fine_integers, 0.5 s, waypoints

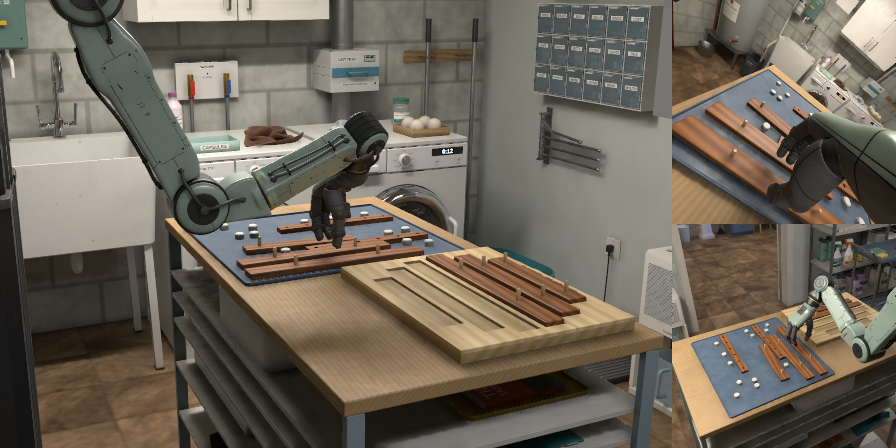R 541 140 70, 1 0 -100, -12 99 -1, 43, tips 20 25 149, 31 88 150, 8 87 150, -13 49 80. Base. Camera 27 -1492 568, 30 92 -27, 95 -31 0
54146,14020,6979,-1816,31292,-85,4301,1985,2534,14899,3072,8759,15032,791,8730,14953,-1341,4857,7982,0,0,0

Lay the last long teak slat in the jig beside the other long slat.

54764,14024,6431,-1765,31320,-19,4397,1952,2458,14851,3072,8740,15029,793,8818,14995,-1358,4932,7825,1,0,-1
